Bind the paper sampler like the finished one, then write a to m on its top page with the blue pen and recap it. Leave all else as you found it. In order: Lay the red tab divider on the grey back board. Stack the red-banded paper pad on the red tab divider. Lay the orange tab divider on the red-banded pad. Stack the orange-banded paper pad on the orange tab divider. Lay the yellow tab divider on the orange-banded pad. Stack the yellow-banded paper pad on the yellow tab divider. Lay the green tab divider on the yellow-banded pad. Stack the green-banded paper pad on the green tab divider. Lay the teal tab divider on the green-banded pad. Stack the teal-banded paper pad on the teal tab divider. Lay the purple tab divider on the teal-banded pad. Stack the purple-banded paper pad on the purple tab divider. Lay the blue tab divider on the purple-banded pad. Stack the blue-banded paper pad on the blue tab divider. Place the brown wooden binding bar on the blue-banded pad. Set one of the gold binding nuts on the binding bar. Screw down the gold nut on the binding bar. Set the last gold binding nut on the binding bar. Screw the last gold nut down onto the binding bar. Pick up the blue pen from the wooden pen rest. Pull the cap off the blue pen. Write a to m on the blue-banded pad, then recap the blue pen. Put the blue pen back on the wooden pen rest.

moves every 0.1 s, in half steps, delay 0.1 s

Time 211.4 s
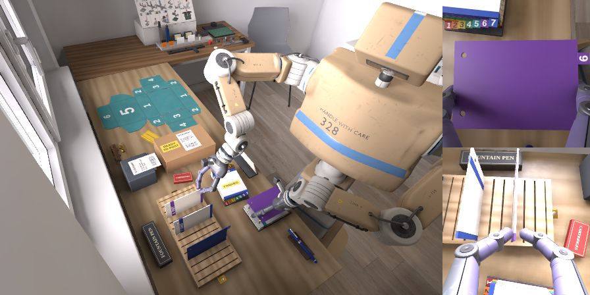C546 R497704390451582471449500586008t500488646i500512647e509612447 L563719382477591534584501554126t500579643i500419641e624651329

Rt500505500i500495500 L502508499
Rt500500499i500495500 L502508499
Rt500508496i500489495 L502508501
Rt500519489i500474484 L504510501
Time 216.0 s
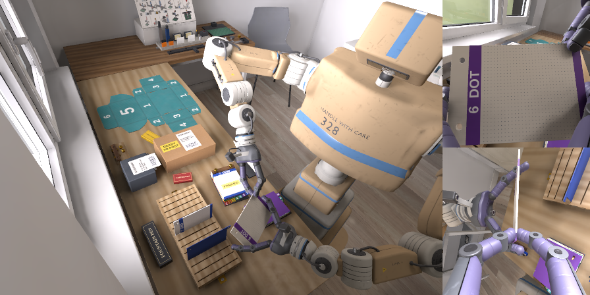C546 R538670364521570431442565549000t500493645i500505646e507610464 L535685348421522558554480582126t500590635i500410637e645663318

Lt500490508i500513509
Lt500489508i500513509
Lt500499500i500503501
Lt500499499i500505501
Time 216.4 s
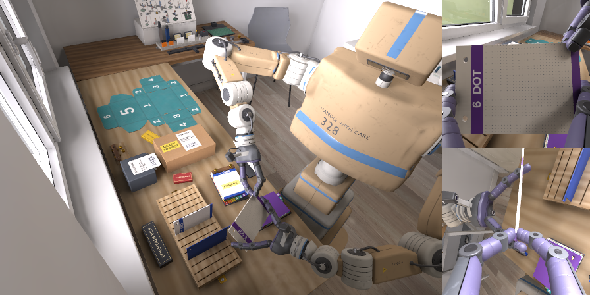C546 R538670364521570431442565549000t500493645i500505646e507610464 L535685348421522558554480582126t500585641i500416642e646663318

Lt500497500i500508502
Lt500492504i500511504
Lt500491505i500510505
Li500509504
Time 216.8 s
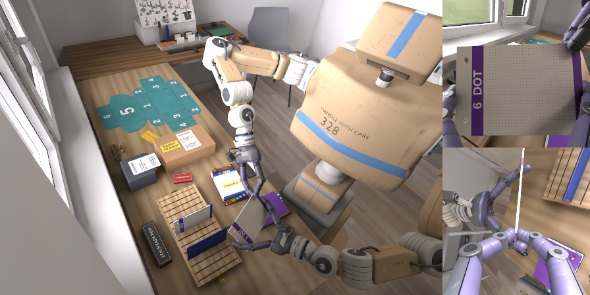C546 R538670364521570431442565549000t500493645i500505645e507610464 L535685348421522557554480582126t500584640i500419642e646663318

hold
Lt500494503i500511504
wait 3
Lt500490505i500514506
Lt500485506i500523508
Lt500484506i500524508
Lt500483507i500525508
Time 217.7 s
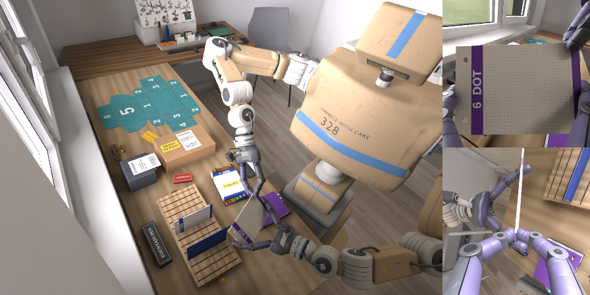C546 R538670364521570431442565549000t500493645i500505645e507610464 L535685348421522558554480582126t500583641i500420642e646663318

Lt500483506i500527508
Lt500482507i500529509
Rt500521489i500471481 Lt500481507i500530509
Rt500507497i500489495 Lt500481507i500532509
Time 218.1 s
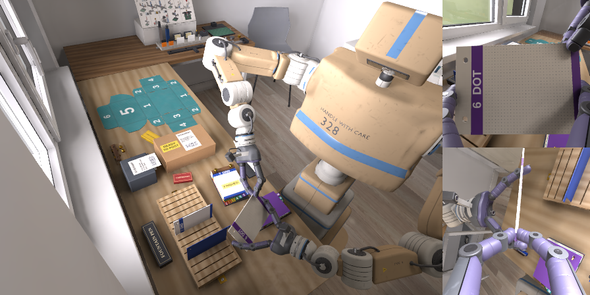C546 R538670364521570431442565549000t500493645i500505646e507610464 L535685348421522558554480582126t500582641i500420642e646663318

Rt500499500i500501500 Lt500480508i500534509
Rt500497499i500503500 Lt500479508i500535509
Rt500496500i500505500 Lt500478508i500537509
Rt500493500i500508500 Lt500476508i500538509
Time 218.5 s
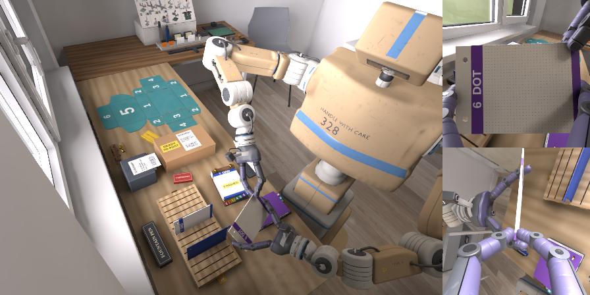C546 R538669364521570431442565549000t500490646i500507646e507610464 L535685348421522558554480582126t500582641i500420642e646663318

Rt500495500 Li500540509
Rt500497500 Lt500475508i500541509
Lt500474508i500543509
Lt500473508i500545509
